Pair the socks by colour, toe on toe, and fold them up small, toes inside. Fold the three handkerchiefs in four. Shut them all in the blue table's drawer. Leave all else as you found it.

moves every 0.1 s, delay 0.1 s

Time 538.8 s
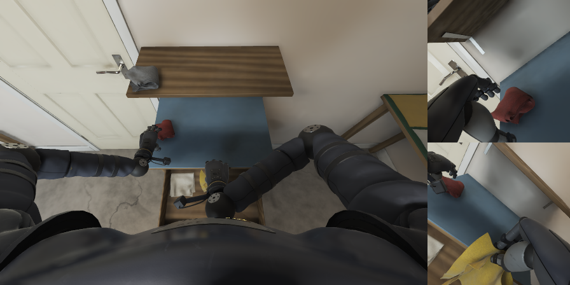C562 R499652294499599517494483598000t513539625i522548625m504551626r487547622l473549609e571602301 L434680349500587550501550413080t515501625i521406626m504406625r487405622l472404607e388589282 E500562

R500512488498502500500e501516485
R500513487498502500500e498512489
R499512487498502500500e497510490
R499512488498502500500e500513486
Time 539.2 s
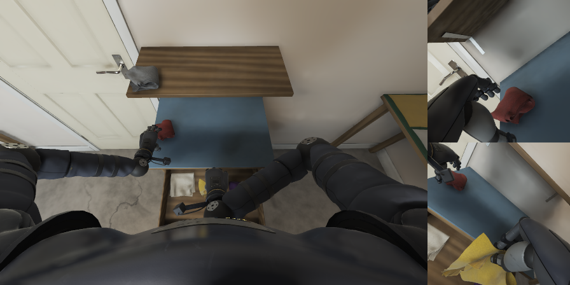C562 R499658288500599513497487599000t513539625i522548625m504551626r487547622l473549609e571608295 L434680349500587550501550413080t515501625i521406626m504406625r487405622l472404607e388589282 E500562

R500512488498502500500e504516482
R501512488498502500500
R501507493
R500502498499500500500
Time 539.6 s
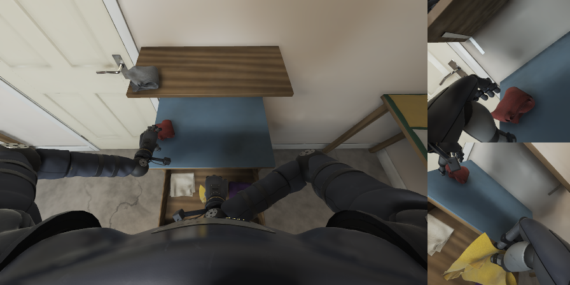C562 R499662284500599511499489599000t513539625i522548625m504551626r487547622l473549609e571613290 L434680349500587550501550413080t515501625i521406626m504406625r487405622l472404607e387589282 E500562

hold
hold
hold
hold
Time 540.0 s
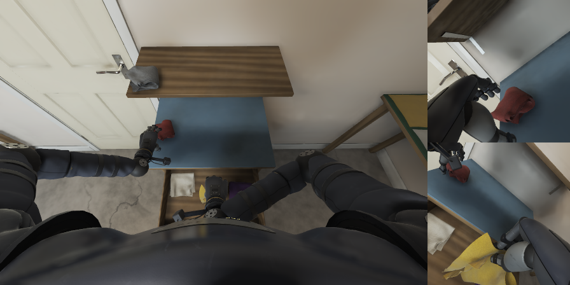C562 R499662284500599510499490599000t513539625i522548625m504551626r487547622l473549609e572613290 L434680349500587550501550413080t515501625i521406626m504406625r487405622l472404607e388589282 E500562

hold
hold
hold
hold
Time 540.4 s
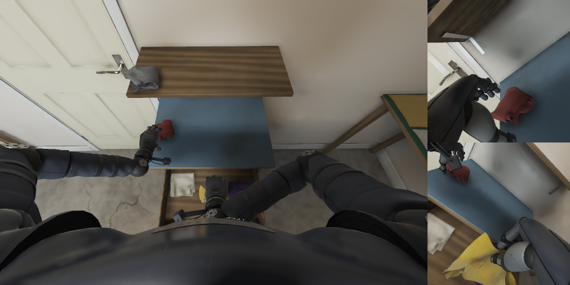C562 R499662284500599510499490599000t513539625i522548625m504551626r487547622l473549609e572613290 L434680349500587550501550413080t515501625i521406626m504406625r487405622l472404607e388589282 E500562

hold
hold
hold
hold
